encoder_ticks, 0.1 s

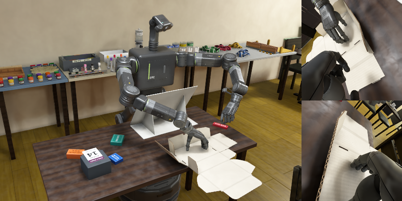R joints 81 21 -103 71 106 -36 -40, 539 0 16, 7 0 -100, 21 98 2, 84, tips 11 -3 124, 21 95 126, 4 97 125, -12 100 122, -28 98 106. L joints 97 54 -110 87 117 -50 -62, 511 257 99, 9 13 -99, -17 98 11, 27, tips 16 -18 106, 16 -76 108, 7 -44 74, -10 -40 66, -22 -39 60. Torso joints 267. Base. Camera 1576 -886 885, -80 45 -40, 48 88 3
2974,2284,875,2860,3252,1644,1596,84,11,-3,124,21,95,126,4,97,125,-12,100,122,-28,98,106,3150,2659,800,3039,3383,1477,1345,27,16,-18,106,16,-76,108,7,-44,74,-10,-40,66,-22,-39,60,267,0,0,2048

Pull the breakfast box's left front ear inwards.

2973,2285,859,2879,3235,1655,1631,84,15,-2,125,21,97,126,4,98,125,-12,100,122,-28,99,106,3127,2640,820,3013,3398,1513,1350,28,16,-17,106,15,-76,107,7,-44,75,-10,-41,67,-21,-39,60,266,0,0,2048
